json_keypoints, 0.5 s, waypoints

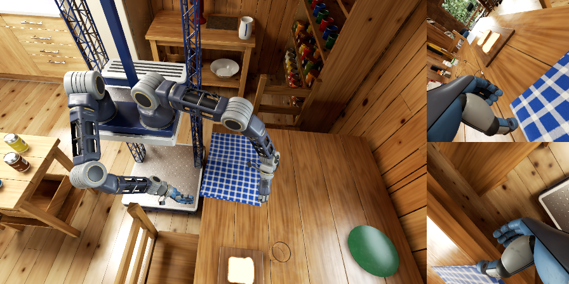R 433 303 -9, 0 100 0, 0 0 -100, 46, tips 13 10 104, 18 69 105, 3 68 105, -11 69 102. L 403 650 71, 0 0 -100, -100 0 0, 44, tips 13 -11 104, 18 -68 106, 3 -68 105, -10 -68 102. Camera 866 434 1116, -59 -3 -81, -9 100 2
{"right": {"points": [433.4, 183.0, -9.3, 432.9, 303.0, 23.8, 433.1, 303.0, -42.4], "thumb": [12.7, 10.0, 104.3], "index": [17.9, 69.1, 105.4], "middle": [3.2, 68.4, 105.2], "ring": [-10.7, 69.2, 102.3]}, "left": {"points": [403.2, 650.6, 190.9, 371.2, 650.5, 70.9, 435.2, 650.3, 70.9], "thumb": [12.6, -11.1, 104.2], "index": [17.5, -67.6, 105.6], "middle": [2.8, -67.8, 104.9], "ring": [-10.4, -67.9, 102.4]}}

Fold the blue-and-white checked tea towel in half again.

{"right": {"points": [376.0, 205.2, -1.8, 388.5, 324.6, 31.1, 388.3, 324.6, -34.9], "thumb": [12.6, 10.2, 104.3], "index": [18.0, 69.1, 105.4], "middle": [3.2, 68.2, 105.1], "ring": [-10.4, 69.5, 102.6]}, "left": {"points": [423.8, 656.4, 153.0, 391.5, 659.6, 33.1, 455.3, 652.8, 33.0], "thumb": [12.8, -11.0, 104.2], "index": [17.5, -68.1, 105.7], "middle": [3.5, -67.7, 105.2], "ring": [-10.4, -67.7, 102.4]}}
